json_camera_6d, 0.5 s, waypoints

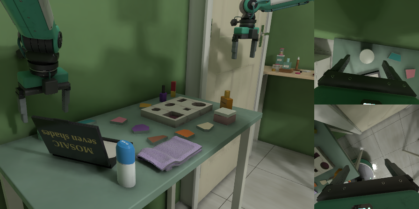R 387 -219 1034, -1 95 31, 85 -16 50, 110. L -310 22 645, -18 87 46, 69 -22 69, 100. Camera 304, 1 -95 -31
{"right": {"position": [0.387, -0.219, 1.034], "rotation": [-0.519, -0.267, 0.812, 0.855, -0.155, 0.495], "gripper": 0.110}, "left": {"position": [-0.310, 0.022, 0.645], "rotation": [-0.702, -0.439, 0.562, 0.690, -0.223, 0.688], "gripper": 0.100}}

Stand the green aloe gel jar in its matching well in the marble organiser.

{"right": {"position": [0.387, -0.219, 1.034], "rotation": [-0.519, -0.267, 0.812, 0.855, -0.155, 0.495], "gripper": 0.110}, "left": {"position": [-0.316, 0.057, 0.664], "rotation": [-0.702, -0.438, 0.562, 0.690, -0.223, 0.688], "gripper": 0.078}}
